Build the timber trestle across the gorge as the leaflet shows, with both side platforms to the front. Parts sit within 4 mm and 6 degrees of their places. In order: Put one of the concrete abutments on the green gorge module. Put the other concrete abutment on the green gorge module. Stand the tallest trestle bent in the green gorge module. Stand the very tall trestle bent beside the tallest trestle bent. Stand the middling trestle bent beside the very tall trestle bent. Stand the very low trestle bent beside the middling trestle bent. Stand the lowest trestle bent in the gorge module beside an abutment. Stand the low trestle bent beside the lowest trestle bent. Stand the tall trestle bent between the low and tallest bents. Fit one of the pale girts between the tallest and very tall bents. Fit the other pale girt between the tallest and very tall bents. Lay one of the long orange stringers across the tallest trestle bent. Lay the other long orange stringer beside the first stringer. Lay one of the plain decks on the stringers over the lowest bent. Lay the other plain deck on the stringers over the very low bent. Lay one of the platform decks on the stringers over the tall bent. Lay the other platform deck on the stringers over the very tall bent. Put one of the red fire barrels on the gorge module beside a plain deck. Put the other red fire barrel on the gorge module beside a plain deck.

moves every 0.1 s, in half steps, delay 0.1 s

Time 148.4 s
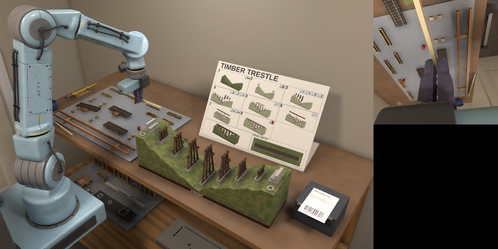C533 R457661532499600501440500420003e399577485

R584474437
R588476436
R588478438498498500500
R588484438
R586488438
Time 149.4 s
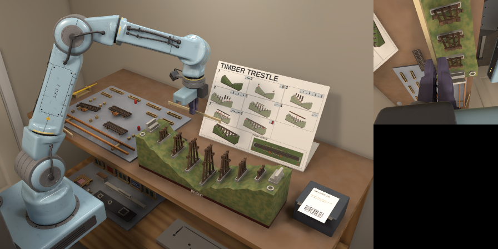C533 R504653498498600500441499419003e424584490

R536536475e536522511
R515562489
R505588497
R500596500
R500588502
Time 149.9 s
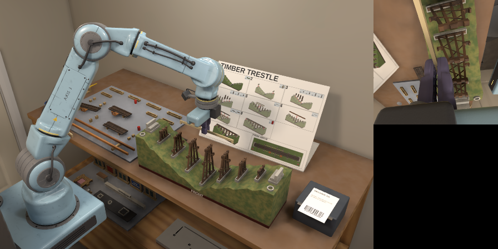C533 R511670493498600500442499419003e435590494

R500568500
R500544500
R500520500
hold
hold
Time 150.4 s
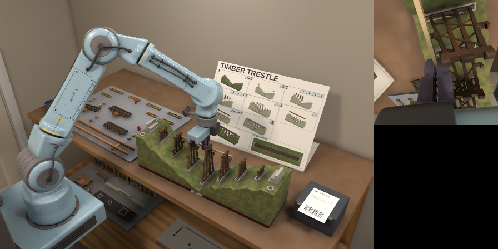C533 R511683493499600500442499419003e440595497

hold
R498500500
R498502498
R498508498
R500512500
R500514502
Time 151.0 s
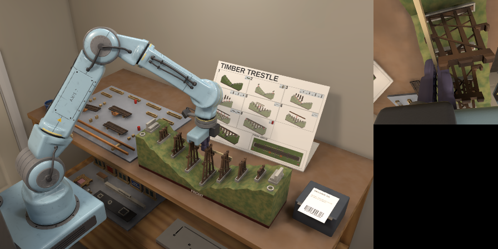C533 R511685493499600500442499419003e440595497

R500512500
R500508500
hold
R500500500
hold
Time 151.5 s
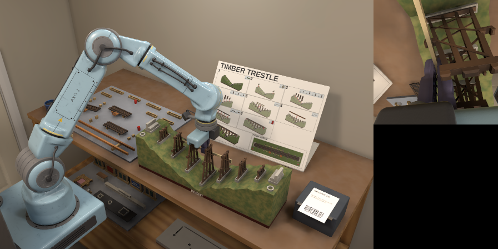C533 R511686493498600500442499419003e441595497

R500500500500500500510
hold
hold
R502500500
hold
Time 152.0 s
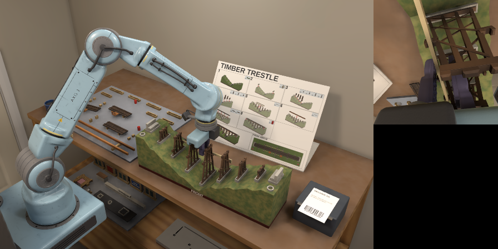C533 R511686493498600500442499419016e441595497

R500500500
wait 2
R502500502
R503494505
R503472505
R502446502
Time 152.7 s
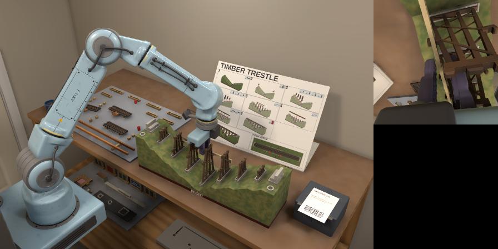C533 R511685494498600500442499419016e441596497

R500426500
R498418502
R484430507
R468450516
R443464529500502500500
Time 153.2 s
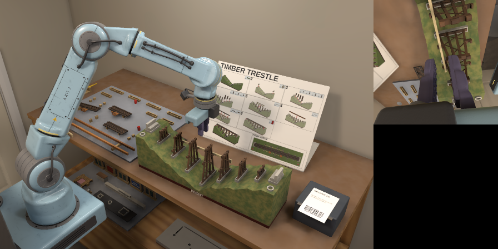C533 R509666495498600500442499419016e434590494

R420472541500504500500
R409478547500504500500
R407484548
R405496548500502500500
R404506550500504500500
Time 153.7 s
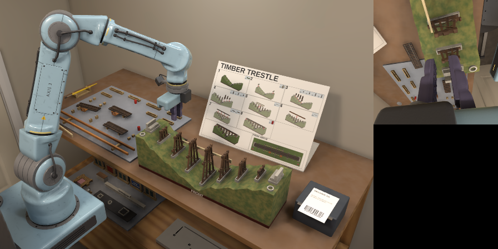C533 R487660506499600500440500420016e415581489

R408514551
R407520548500502500500
R407524546500504500500
R407524546
R408526549500504502500
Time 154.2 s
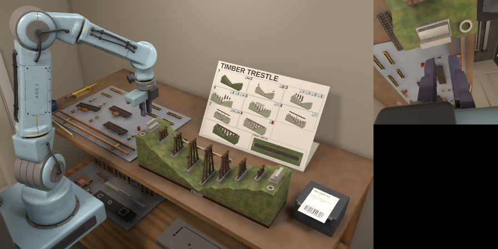C533 R461665520500600500437500422016e401576481

R408530549
R411532547500502500500
R409532547502504500500
R411532545
R411532545500502500500
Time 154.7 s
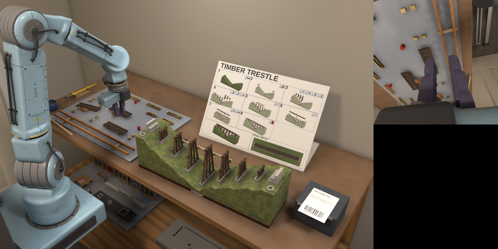C533 R436673532500600500435500424016e395575479

R408534549500502500500
R409534547500504502500
R409536547e471508541
R409536547502502500500
R409536547502504500500
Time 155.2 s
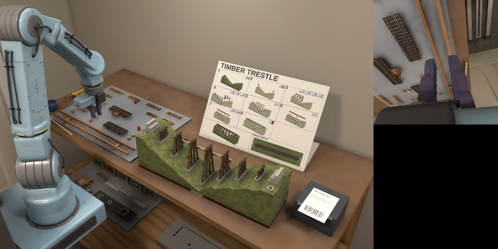C533 R411683545500600500433500426016e390577487

R411536545
R411538545500502500500
R413538546500502500500
R416536544500502500500
R427530538500502502500
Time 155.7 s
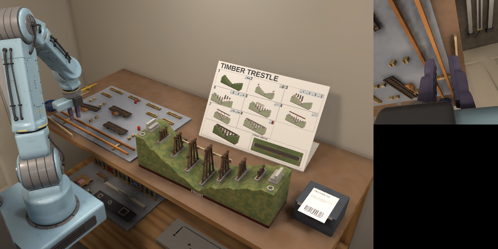C533 R387693557500600500431500428016e380582501

R443522527500502502500
R463516519
R484508509
R496502501502500500500
hold
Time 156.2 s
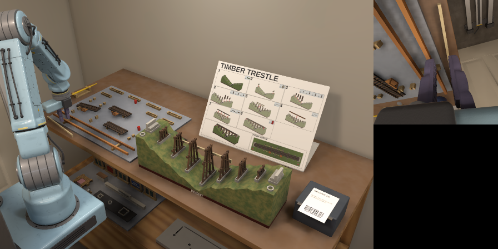C533 R376698563500600499430500429016e373586509

hold
R491512506
R477524512
R468532516
R468532518
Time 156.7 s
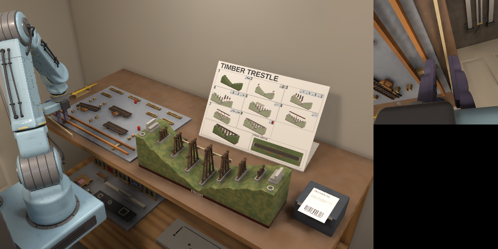C533 R372701564500600500429500429016e371587510

R474526515
R482518509
R491518504
R495520503
R498516502
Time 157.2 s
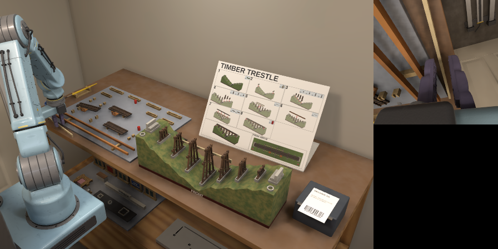C533 R367708567500600500429500429016e367592516

R498506500
R498502498
R496502497500500500484
R496502497
hold
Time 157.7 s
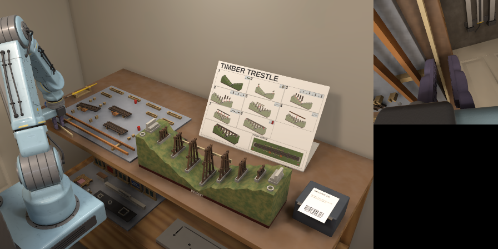C533 R366709567500600500429500429013e366593518

hold
hold
hold
hold
hold
R502480498
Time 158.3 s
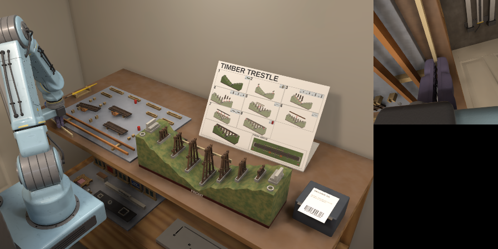C533 R366710567500600500429500429003e366593518

R507456495
R526432485500498500500
R546424473
R565426460500498500500
R575438452498496500500
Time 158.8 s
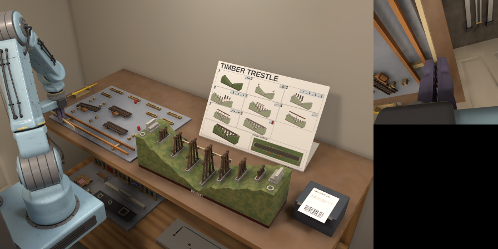C533 R372696564500600500430500428003e371586507

R584450448
R588458446500498500500
R591464443500498500500
R589470443500498498500
R591474443498496498500
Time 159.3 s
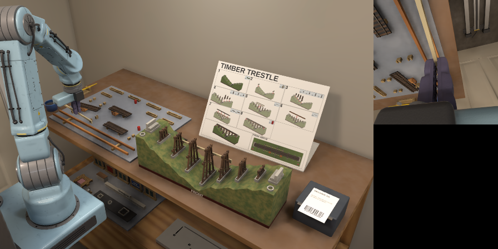C533 R395683549499600500432500426003e384577489

R594474441
R593474445500498500500
R593474443500498500500
R594474441498498500500
R594474441498496498500
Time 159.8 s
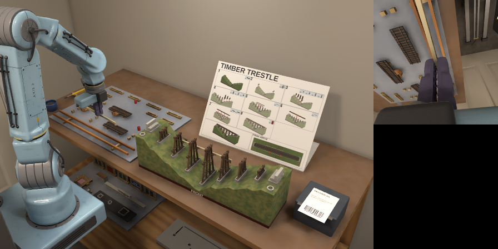C533 R420675534499600501434500425003e392574475

R593474443
R594474441500498500500
R591474443500498500500
R591474443498498500500
R593474443498496500500
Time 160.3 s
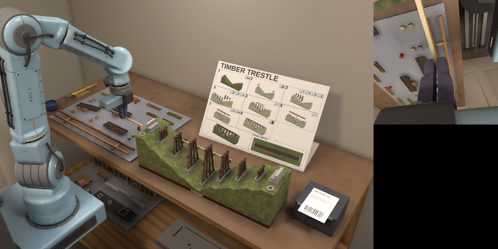C533 R445668518499600501437500423003e395574469

R595474444
R591474443500498498500
R591476443500498498500
R591476443498496500500e536512552
R593476443
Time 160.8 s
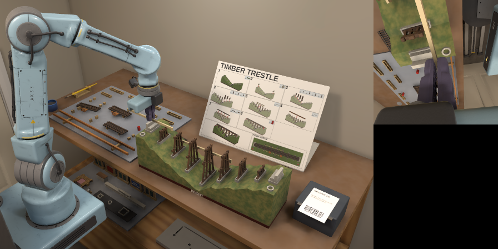C533 R470661502499600501439500421003e401575476

R591476443500498500500
R592478439500498500500
R587482444500496500500
R581488451
R561502461500498498500
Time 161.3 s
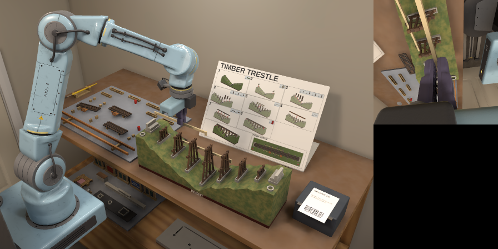C533 R495654487498600500441499419003e418581488

R540520473
R518554489
R506584499
R500598500
R498590500
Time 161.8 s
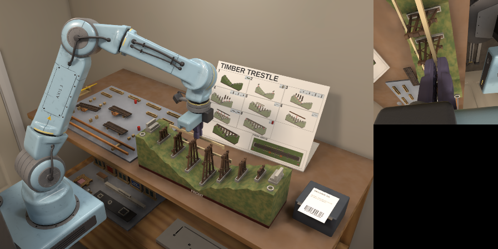C533 R505668481499600500442500419003e431588493

R500572500
R500546500
R500520500
hold
hold
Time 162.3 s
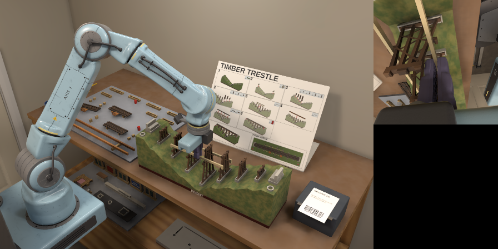C533 R505681481499600500441500419003e436591495

hold
R500502500
R500504500
R500508500
R500512498
R500514498
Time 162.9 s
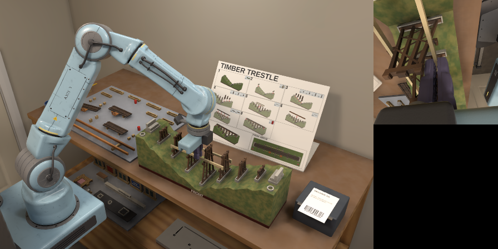C533 R505682481499600500442499419003e436592495

R500514500
hold
hold
hold
R500502500500498500510
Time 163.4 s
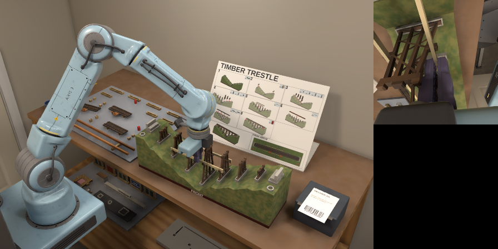C533 R505685480499600500441500419003e437592495

hold
hold
R500500502
hold
hold
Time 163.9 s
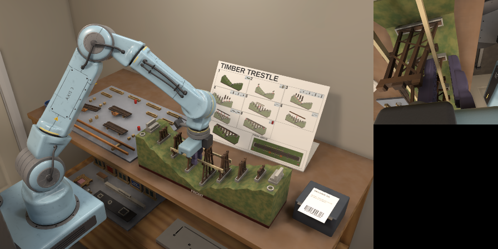C533 R505685480499600500442500418016e437592495

hold
R504498503
R505494505e500504510
R501470504
R497442504500502500503
R484416507
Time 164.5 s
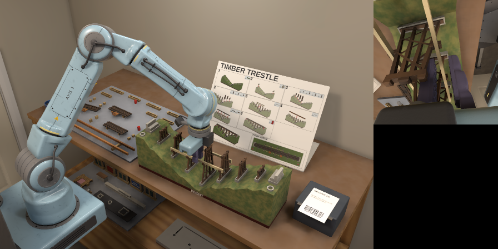C533 R506682481499600500442499418016e436592496

R472406519
R448414534500502500500
R432432545
R418460553500502500500
R408484559
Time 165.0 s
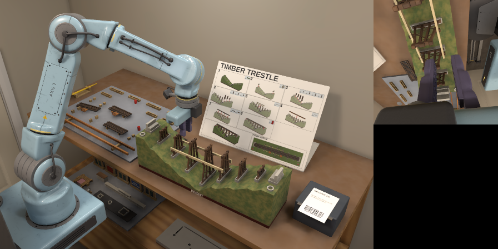C533 R495660488499600500441500419019e419582490

R406502561500502500500
R406514563
R406522561
R410528559500502500500
R413534558
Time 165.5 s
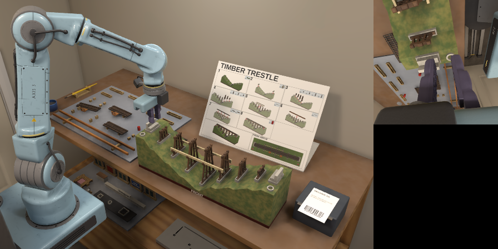C533 R470661504500600500440500420019e400575478

R413540558
R418550553500502502500
R425564548
R436580542502502500500
R450588535
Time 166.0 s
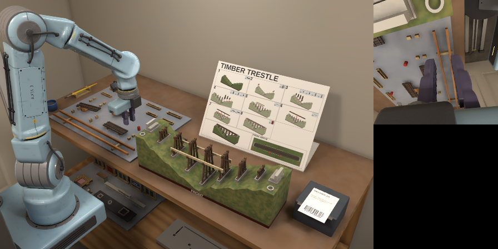C533 R447674519500600499438499421019e396575477

R465594523e498522589
R479590514500502500500e506528591
R491570506
R498546502
R498522500
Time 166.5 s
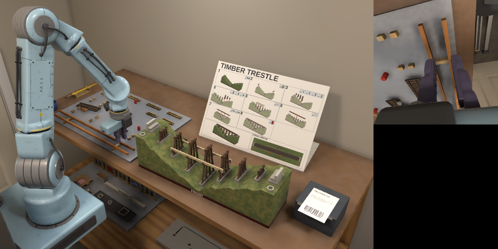C533 R438697525500600500437500422019e397580498

hold
hold
hold
R481500514
R459500532
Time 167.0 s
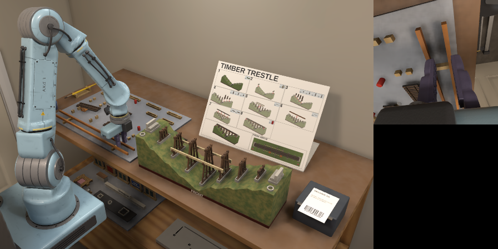C533 R438700525500600500437500422019e398582501

R437500548
R425500556
R416500561
R416502563
R416502563
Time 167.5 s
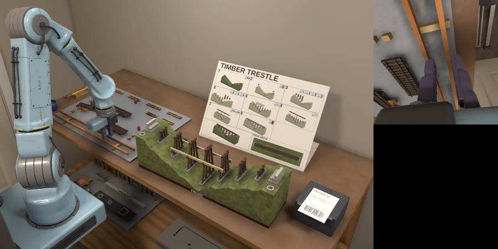C533 R421700537501600500437500422019e388582503

R418500561
R423500556502500502500
R433500550
R452500537
R469500524
